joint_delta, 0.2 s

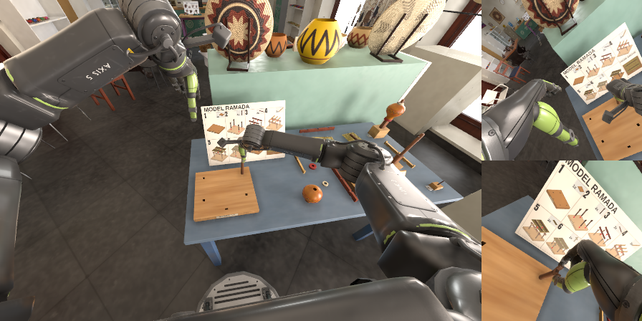R joints 72 27 -84 87 -138 68 -115, 588 -89 900, -2 1 -100, 100 3 -2, 11, tips 16 28 124, 15 63 126, 7 45 63, -10 43 56, -21 39 53. L joints 102 24 -73 93 -113 97 -115, 534 58 1191, 0 0 -100, -100 0 0, 96, tips 15 12 123, 21 -106 124, 4 -106 125, -13 -107 122, -28 -104 102. Torso joints 453. Base. Head -8 48. Camera 103 -11 1421, 66 -9 -74, -14 -99 0

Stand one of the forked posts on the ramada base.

R500500500500500500500504t500496500i500504500m500500500r500499499l500501500 B500500500
